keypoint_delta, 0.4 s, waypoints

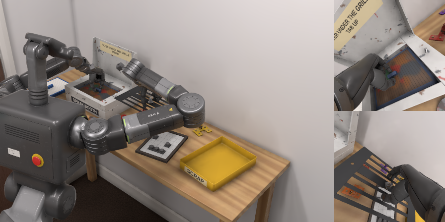R -62 927 1523, 0 100 0, 66 0 75, 53, tips 16 12 124, 23 80 125, 6 80 125, -10 43 56, -22 41 51. L -326 1000 1769, 0 100 0, -66 0 -75, 12, tips 15 -27 124, 15 -63 126, 7 -43 74, -10 -40 66, -21 -39 59. Base. Camera 1087, 0 54 84, 100 -1 0

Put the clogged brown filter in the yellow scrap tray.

R500499500509501511490501489t501522496i499489498m500488497r500500500l500500500 L500503500506500508493501493t500494500i501509500m500500500r500500500l501500500 B500500500
